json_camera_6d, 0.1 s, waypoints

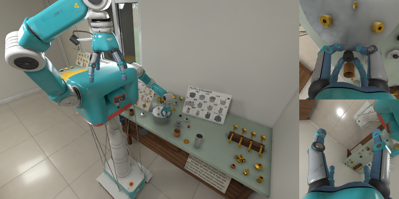R -138 -96 481, 0 83 55, 62 -44 66, 126, tips 0 -73 123, 72 0 123, 0 72 123, -72 0 123. L 160 158 1323, 0 83 55, 22 -54 81, 37, tips 0 25 123, 25 0 123, 0 -25 123, -25 0 123. Base. Camera 970, 0 -84 -55
{"right": {"position": [-0.138, -0.096, 0.481], "rotation": [-0.789, -0.337, 0.514, 0.615, -0.436, 0.657], "gripper": 0.126, "thumb": [0.000, -0.073, 0.123], "index": [0.072, 0.000, 0.123], "middle": [0.000, 0.072, 0.123], "ring": [-0.072, 0.000, 0.123]}, "left": {"position": [0.160, 0.158, 1.323], "rotation": [-0.976, -0.116, 0.184, 0.217, -0.539, 0.814], "gripper": 0.037, "thumb": [0.000, 0.025, 0.123], "index": [0.025, 0.000, 0.123], "middle": [0.000, -0.025, 0.123], "ring": [-0.025, 0.000, 0.123]}, "base": [0.000, 0.000, 0.000]}

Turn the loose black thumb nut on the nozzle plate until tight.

{"right": {"position": [-0.138, -0.097, 0.481], "rotation": [-0.789, -0.336, 0.515, 0.615, -0.435, 0.658], "gripper": 0.126, "thumb": [0.000, -0.073, 0.123], "index": [0.072, 0.000, 0.123], "middle": [0.000, 0.072, 0.123], "ring": [-0.072, 0.000, 0.123]}, "left": {"position": [0.161, 0.160, 1.319], "rotation": [-0.975, -0.119, 0.188, 0.223, -0.539, 0.812], "gripper": 0.025, "thumb": [0.000, 0.020, 0.123], "index": [0.020, 0.000, 0.123], "middle": [0.000, -0.019, 0.123], "ring": [-0.020, 0.000, 0.123]}, "base": [0.001, 0.000, 0.000]}
